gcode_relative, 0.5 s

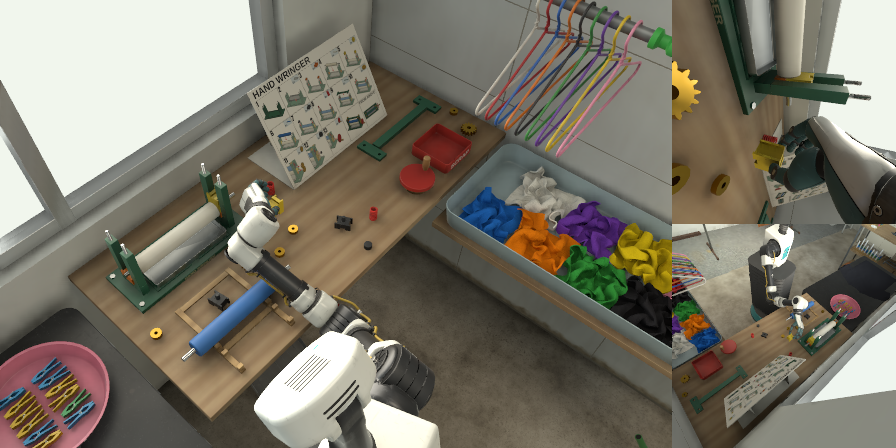R 564 -558 88, -14 -77 -62, 99 -17 0, 28, tips 21 31 124, 23 72 128, 4 77 125, -13 77 122, -27 79 109. Base. Camera -39 252 1255, 29 -55 -78, -89 -46 0

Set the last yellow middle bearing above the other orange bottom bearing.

G91 G1 X19.0 Y71.9 Z57.4 A5.8 B-1.3 C19.2 S13.0
